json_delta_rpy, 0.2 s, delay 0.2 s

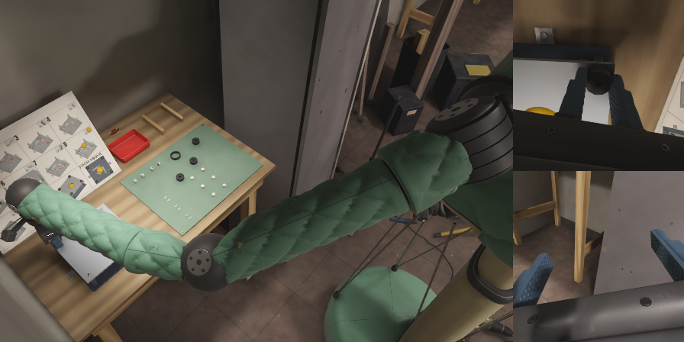R 243 -120 693, 80 58 -14, 59 -73 34, 110. L 770 868 938, 1 0 -100, 100 -9 1, 25. Base. Camera -17 894 1983, 44 -45 -78, -70 -72 3

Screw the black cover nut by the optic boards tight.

{"left": {"position": {"x": 0.7, "y": -0.8, "z": 0.1}, "grip": 0.36}}
